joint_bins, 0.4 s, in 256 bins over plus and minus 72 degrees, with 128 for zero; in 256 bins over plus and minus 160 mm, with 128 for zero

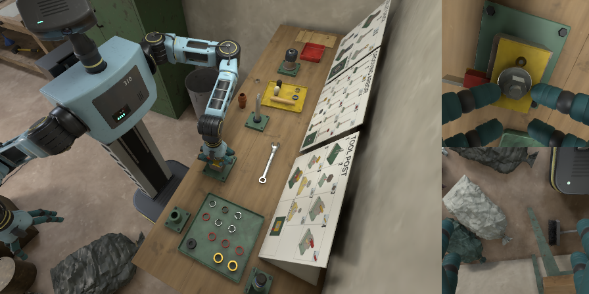R joints -64 26 89 140 -97 115 75, 123 -482 1017, 0 0 -100, 0 100 0, 112, tips 19 -66 131, 19 66 131, -19 66 131, -19 -66 131. L joints 85 29 -95 103 -96 84 96, 432 59 934, 0 0 -100, 93 36 0, 22, tips 19 19 109, 19 -19 109, -19 -19 109, -19 19 109. Torso joints 728. Base. Camera 763 -299 1741, -36 43 -83, 84 54 -9

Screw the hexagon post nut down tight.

128 128 128 128 128 128 128 255 128 128 128 128 128 128 128 128 128 128 128 128 125 131 132 127 126 130 203 28 128 124 128 128 132 128 128 132 128 128 124 128 128 128 128 128
